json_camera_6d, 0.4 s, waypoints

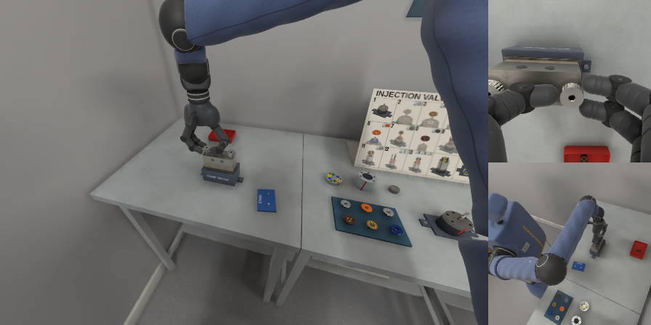R -126 -40 608, 0 76 65, -96 -18 22, 23, tips 0 -24 158, 15 22 160, -15 22 159. Base. Head 3 40. Camera 479, 0 -76 -65
{"arm": {"position": [-0.126, -0.040, 0.608], "rotation": [-0.283, 0.623, -0.729, -0.959, -0.182, 0.217], "gripper": 0.023, "thumb": [0.000, -0.024, 0.158], "index": [0.015, 0.022, 0.160], "middle": [-0.015, 0.022, 0.159]}, "base": [0.000, 0.000, 0.000], "head": [0.053, 0.701]}

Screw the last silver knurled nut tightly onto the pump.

{"arm": {"position": [-0.126, -0.041, 0.610], "rotation": [0.495, 0.563, -0.662, -0.869, 0.320, -0.378], "gripper": 0.025, "thumb": [0.000, -0.025, 0.158], "index": [0.015, 0.022, 0.160], "middle": [-0.015, 0.023, 0.159]}, "base": [0.000, 0.000, 0.000], "head": [0.055, 0.701]}
